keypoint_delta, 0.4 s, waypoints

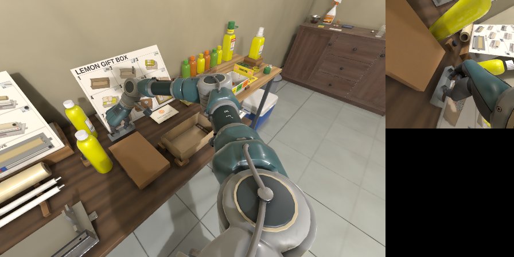R -324 517 507, -22 94 26, -73 1 -69, 11, tips 15 29 124, 16 67 125, 6 43 71, -10 40 63, -21 39 57. Base. Head -56 45. Camera 558, 0 71 70, 100 0 0

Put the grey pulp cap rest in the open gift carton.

R544420496506500497518500519t501508498i501491498m500500495r500500496l500501497 B500500500 E501500
